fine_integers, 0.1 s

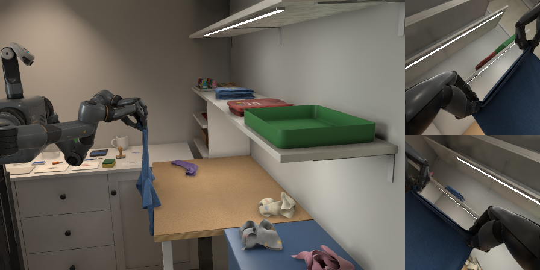R 559 -136 1179, 58 24 -78, 72 28 63, 0, tips 15 39 124, 24 50 125, 6 51 126, -13 47 121. L 562 108 1176, 58 -22 -78, -73 30 -62, 0, tips 16 -36 124, 24 -51 125, 6 -51 126, -13 -48 121. Base. Camera 606 -1630 1463, 13 97 -22, 99 -14 -4
55935,-13571,117909,14941,21968,7802,0,1531,3854,12444,2368,4954,12465,560,5056,12620,-1260,4738,12088,56245,10807,117584,-14876,22020,-7586,0,1629,-3606,12421,2382,-5112,12514,560,-5141,12557,-1264,-4802,12144,0,0,0

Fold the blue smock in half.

57150,-13600,115055,15316,22243,7307,0,2089,7313,10837,2180,3087,11604,560,3820,11968,-1295,4729,12090,57414,10827,114745,-15198,22225,-7049,0,2140,-7013,10776,2178,-2961,11496,560,-3989,11979,-1218,-4796,12140,11,-1,1
